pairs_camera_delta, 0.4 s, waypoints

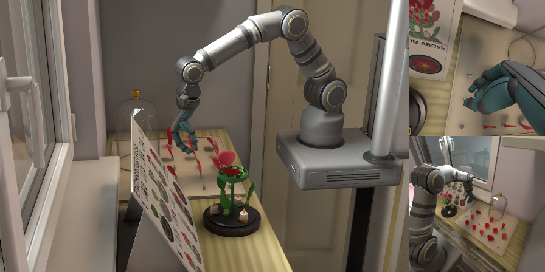R -35 34 1433, 47 88 5, -74 37 56, 11, tips 13 27 105, 17 51 105, 3 51 105. Base. Camera 711, 1 -93 -37

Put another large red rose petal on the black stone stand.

position x=-81 y=+33 z=+101 rotation rx=+1.2 ry=-31.3 rz=-14.9 grip=+1 thumb thumb_x=+0 thumb_y=+0 thumb_z=+0 index index_x=+0 index_y=+0 index_z=+0 middle middle_x=+0 middle_y=-1 middle_z=+0 | base forward=+0 left=+0 turn_left=+0.0
